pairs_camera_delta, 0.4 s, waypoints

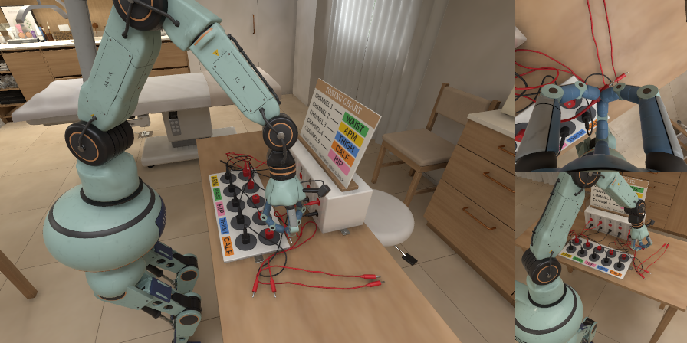R 75 149 646, 11 94 34, -74 30 -60, 6, tips 0 -11 132, 7 4 129, -12 9 132. Base. Camera 612, -2 -82 -57

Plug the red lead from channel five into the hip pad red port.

position x=-34 y=-89 z=+43 rotation rx=+15.3 ry=+0.0 rz=+0.1 grip=-6 thumb thumb_x=+0 thumb_y=+4 thumb_z=-3 index index_x=-2 index_y=-1 index_z=-1 middle middle_x=+5 middle_y=-5 middle_z=-4 | base forward=+0 left=+0 turn_left=+0.0
